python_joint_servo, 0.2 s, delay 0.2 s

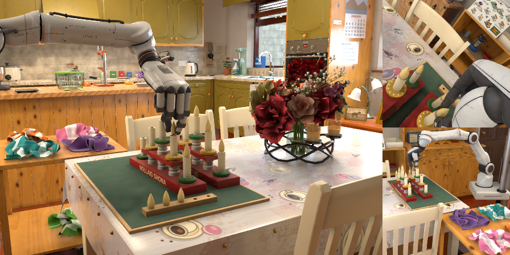R joints -24 32 62 -64 95 52, 733 173 952, -1 1 -100, 62 -78 -2, 7, tips 22 46 176, 22 85 178, 9 64 99, -14 59 88, -31 58 79. Torso joints 333. Camera 695 -863 1136, 8 98 -18, 100 -9 -1
arm.servo_j([-0.426, 0.555, 1.081, -1.119, 1.649, 0.912])
arm.gripper.move(0.007)
arm.move_thumb(0.022, 0.046, 0.176)
arm.move_index(0.022, 0.085, 0.178)
arm.move_middle(0.009, 0.064, 0.099)
arm.move_ring(-0.014, 0.059, 0.088)
arm.move_little(-0.031, 0.058, 0.079)
torso.move(0.333)

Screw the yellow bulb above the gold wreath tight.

arm.servo_j([-0.425, 0.553, 1.083, -1.118, 1.648, 0.913])
arm.gripper.move(0.000)
arm.move_thumb(0.005, 0.053, 0.176)
arm.move_index(0.037, 0.079, 0.178)
arm.move_middle(0.009, 0.064, 0.098)
arm.move_ring(-0.014, 0.059, 0.087)
arm.move_little(-0.030, 0.058, 0.079)
